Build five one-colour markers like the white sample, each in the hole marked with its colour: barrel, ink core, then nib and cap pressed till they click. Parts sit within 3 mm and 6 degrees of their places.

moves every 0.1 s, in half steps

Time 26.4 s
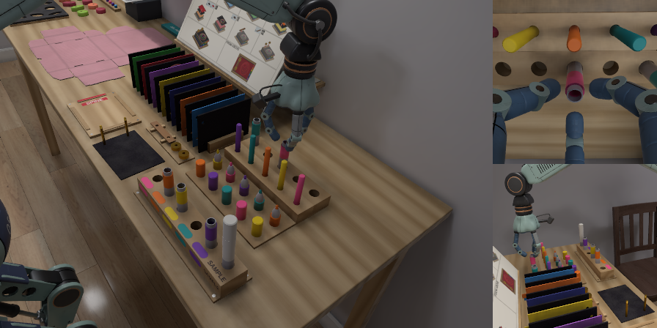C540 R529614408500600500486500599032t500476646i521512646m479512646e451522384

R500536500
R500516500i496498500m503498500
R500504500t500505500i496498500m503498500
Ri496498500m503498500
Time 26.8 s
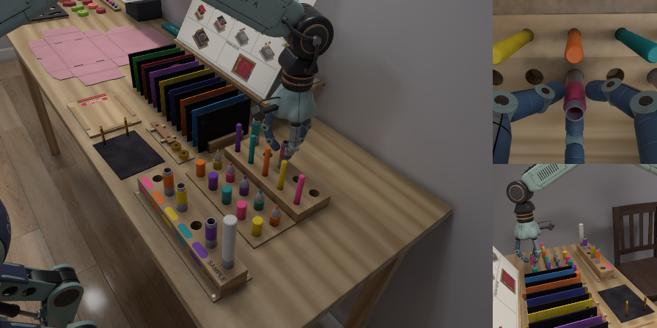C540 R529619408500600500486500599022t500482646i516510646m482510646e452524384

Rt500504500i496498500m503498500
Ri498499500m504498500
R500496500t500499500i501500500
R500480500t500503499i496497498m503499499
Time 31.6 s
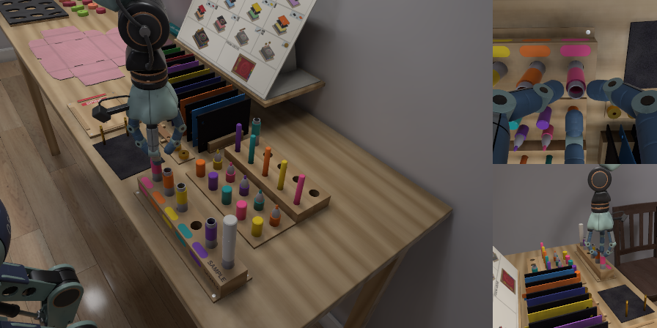C540 R466612391500600500486500599028t500478646i519511646m480511646e412484374

R566472550i503501500m498502501
R578488559
R578496561
R580500561
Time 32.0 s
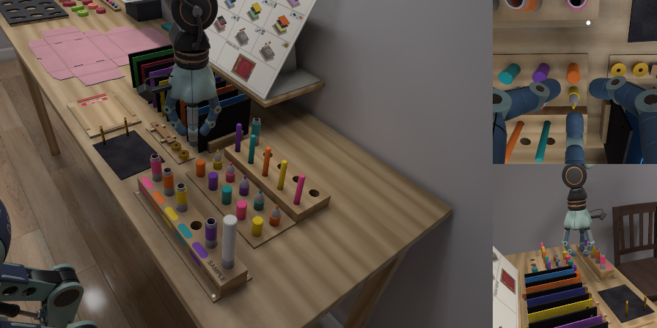C540 R482609404499600500486500599032t500476646i521512646m479512647e420489379

R578502561
R580502561
R581500563500500498500
R581500563
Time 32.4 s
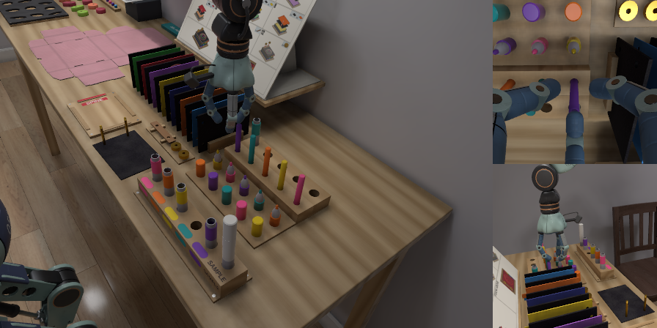C540 R500609417499600499486500599032t500476646i521512646m479512647e432500386

R578500559
R568500551
R553500540
R527500520
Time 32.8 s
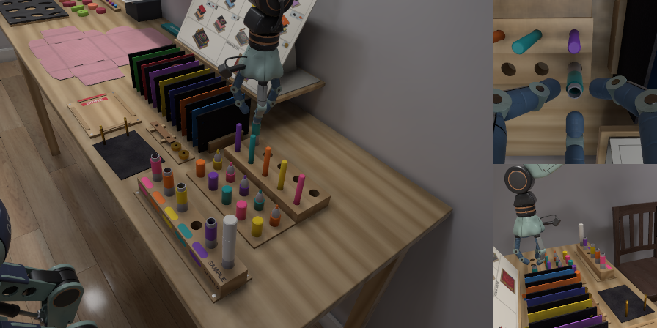C540 R513609428499600500486500599032t500476646i521512646m479512647e441512392

R508500505
R500500500
hold
R500502500
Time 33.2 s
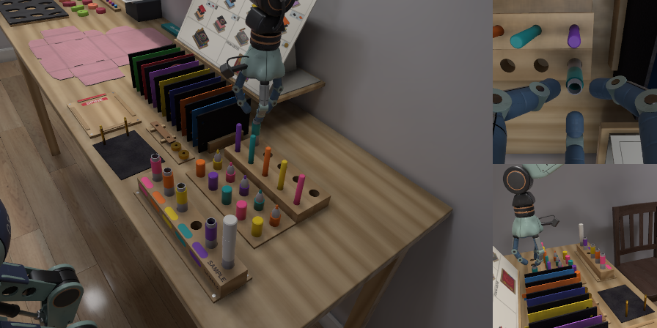C540 R513609428500600500486500599032t500476646i521512646m479512647e442513392

R500512500
R500526500
R500540500
R500548500t500505500i496498500m505497500
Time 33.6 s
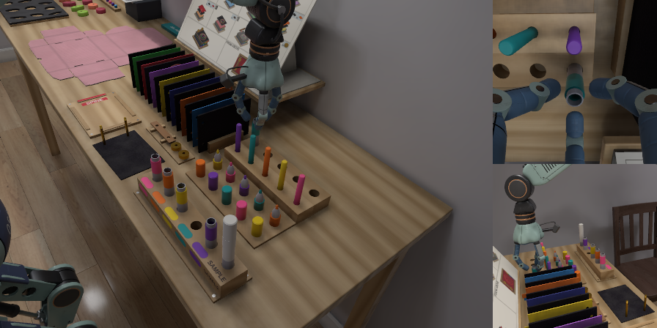C540 R513616428500600500486500599031t500476646i521512646m479512647e443515393

R500534500
R500516500t500505500i496498500m505497500
Rt500505500i496498500m505497500
Rt500504500i496498500m505497500
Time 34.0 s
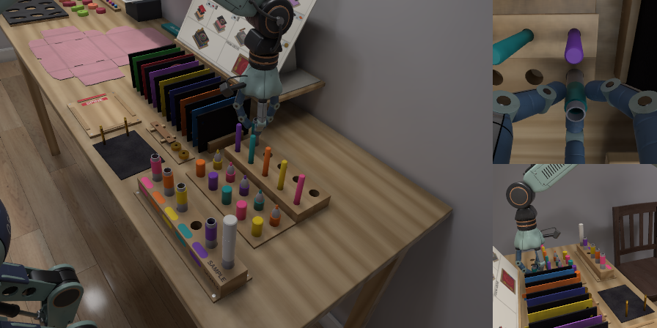C540 R513619428500600500486500599019t500483647i516509647m485508647e444517393

Rt500505500i496498500m505497500
Rt500501499i498499499m503498498
R500496500t500505497i493496496m508496495
R500480500t500509495i487493493m513493492
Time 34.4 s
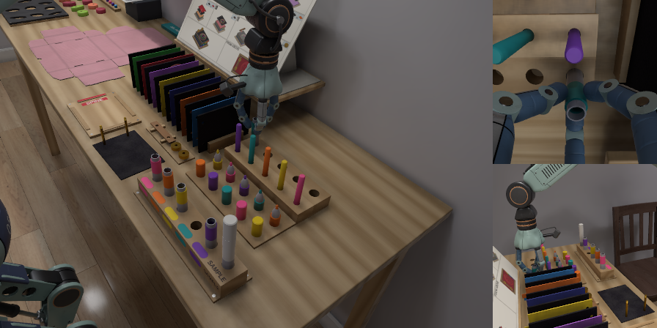C540 R513619428500600500486500599016t500484646i515509646m487507646e444517393

R500458500t500511495i486492492m514492492
R500430500m513493493
R500410494m512493493
R490408475
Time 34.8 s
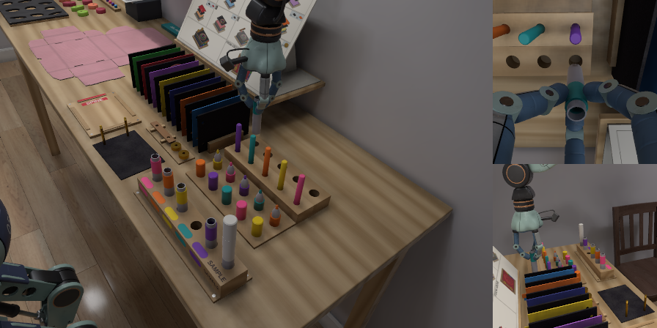C540 R513603427500600500486500599014t500485646i515509646m488507646e441511391

R481420451
R471438430
R466460416
R464478408
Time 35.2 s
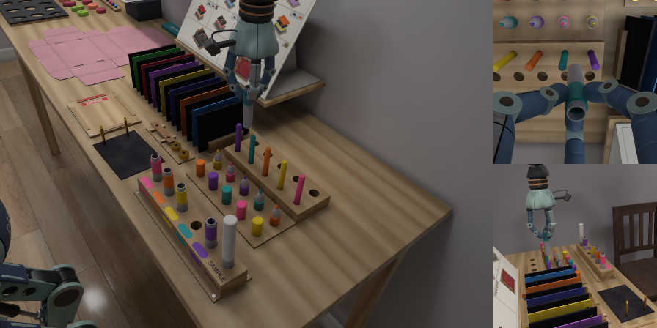C540 R507591411500600500486500599014t500485646i515509646m488507646e432499383

R463488404
R463494404
R463498406
R461504402
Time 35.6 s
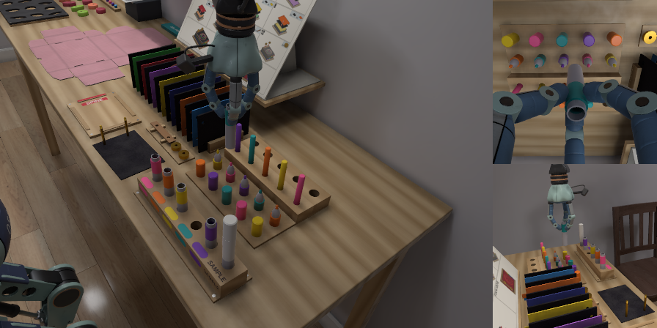C540 R499590390500600500486500599014t500485646i515509646m488507646e423490374

R461510402
R463518406i487491493m512494494
R466528408
R468546416
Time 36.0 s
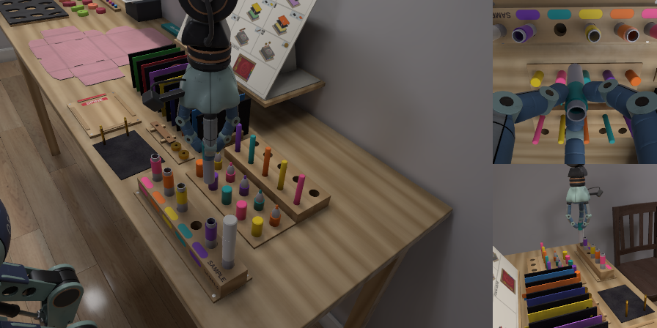C540 R491595369500600500486500599015t500485646i515508646m488507646e418486368

R471560428
R481564453
R490560477
R497536492
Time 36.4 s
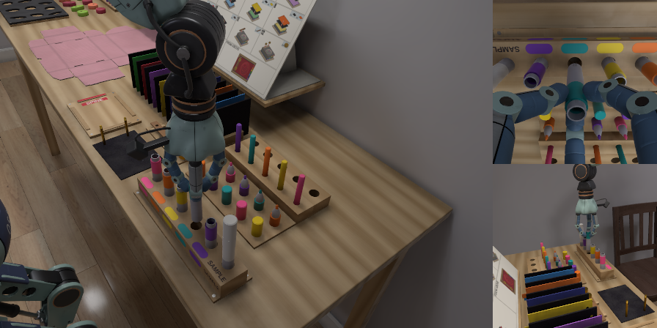C540 R487608360500600500486500599015t500485646i515508646m488507646e422488365

hold
hold
hold
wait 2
R502506500502500502500
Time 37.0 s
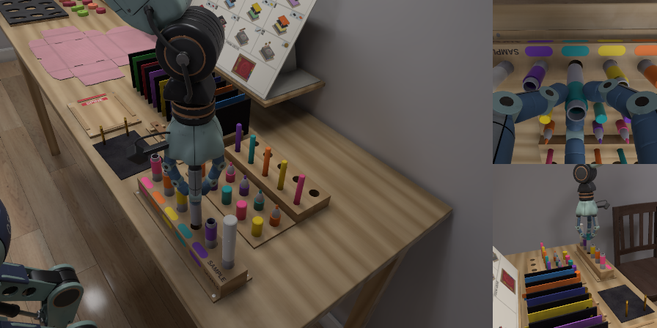C540 R487609360500600500486500599015t500485646i515508646m488507646e423488365

R504514500502500504500
R504516500500500504500
R502518500
R500526500
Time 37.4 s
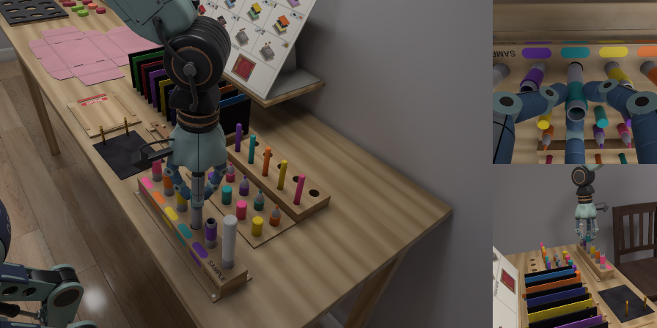C540 R488612360498600500486499599015t500485646i515508646m488507646e426490364

R500536500
R500536500
R500530500
R500516500
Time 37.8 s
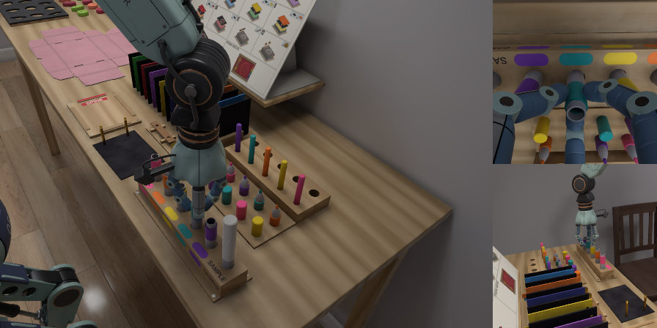C540 R488619360498600500486499599015t500485646i515508646m488507646e430493364

hold
R500500500
hold
Rt501507497i489493495m508495496
Rt500502499i496498498m503498499
R500498500t500499500i501501500m499501500
Rt500497500i503502500m497502500
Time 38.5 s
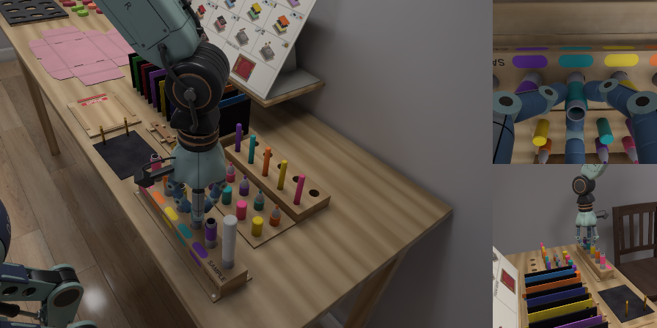C540 R488620360498600500486499599017t500484646i516509647m487508647e430493364

R500492500t500495500i504502500m496502500
R502470502t500493500i506503500m492504500
R511448507i503502500m494503500
R534450526
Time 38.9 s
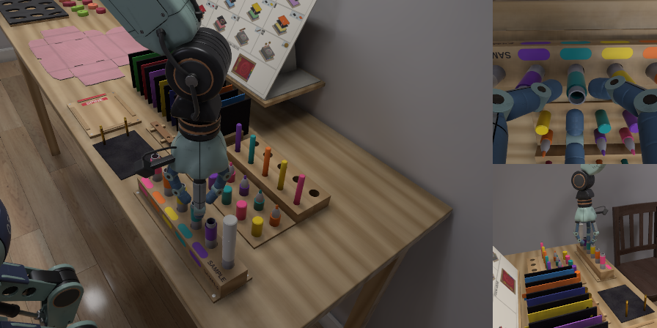C540 R489613361498600500486499599030t500477646i521511647m481511647e427491365

R559464546t500501500i499500500m501500500
R576482557500500498500t500504499i495498498m506497498
R578494559t500503500i497498500m503499500
R576498559t500503499i496498498m504498498
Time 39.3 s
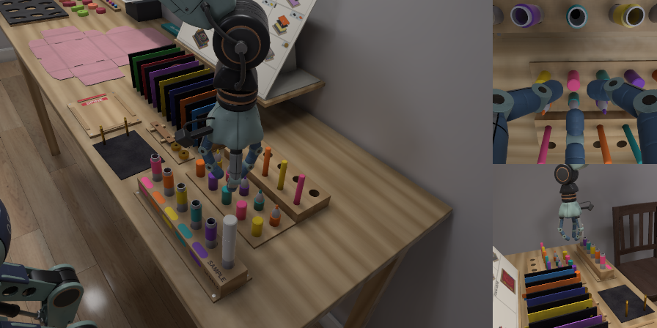C540 R503608372499600500486500599024t500479646i518510646m484510646e433496368

R578500561t500501501i499500501m499500501
R578500561500500498500t500502500i497498499m504497499
R576500559t500498501i502501501m498501501
R566500550t500499501i501500501m499501501
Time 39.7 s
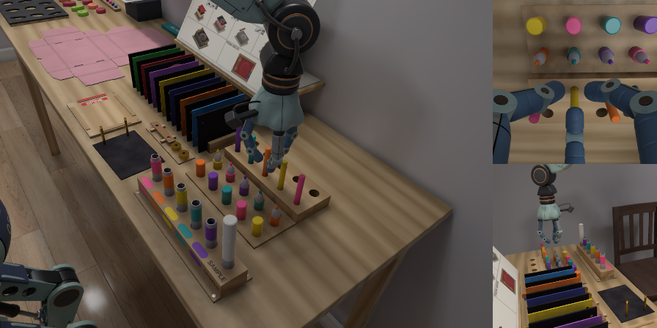C540 R520608385499600500486500599021t500481646i516509646m485509646e444508373

R551502539502500496500t500499500
R527500520
R509500507
hold
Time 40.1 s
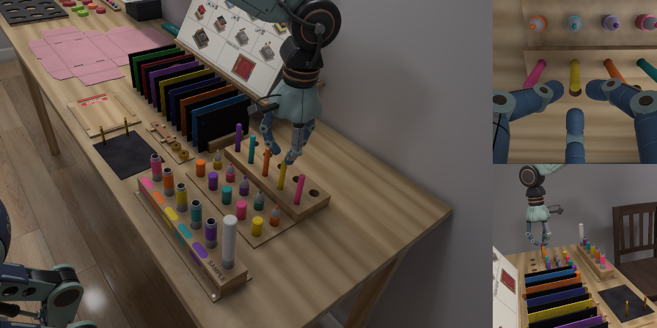C540 R527608391500600500486500599024t500480646i518510647m483510647e448513376

R500500500500500500500
hold
hold
R500512500
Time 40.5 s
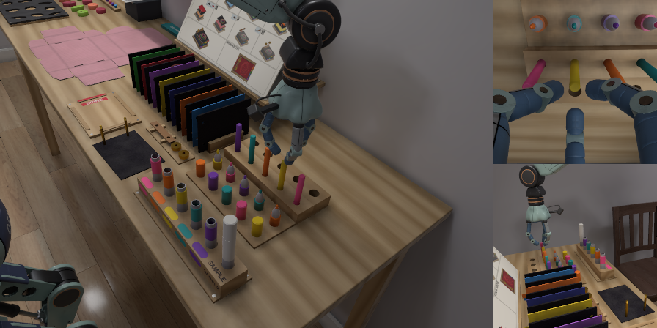C540 R527608391500600500486500599024t500480646i518510647m483510647e448513376

R500524500t500504500i495497500m505497500
R500530500
R500528500t500504501i495497500m505497500
R500520500t500504501i495497500m505497500
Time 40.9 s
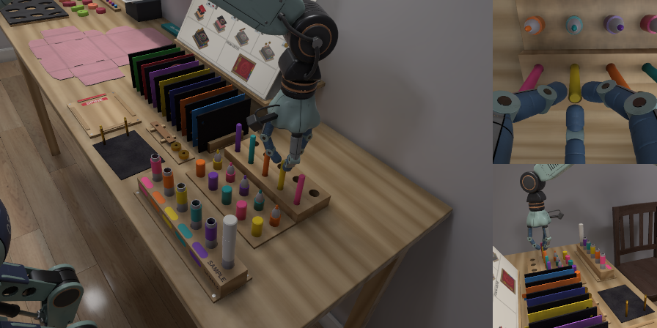C540 R527614391500600500486500599015t500483647i513507647m487508647e450516376

R500510500t500505500i495497500m505497500
Rt500506500i495497500m505497500
R500502498t500502499i498499499m502498499
Rt500506497i493496495m507496495
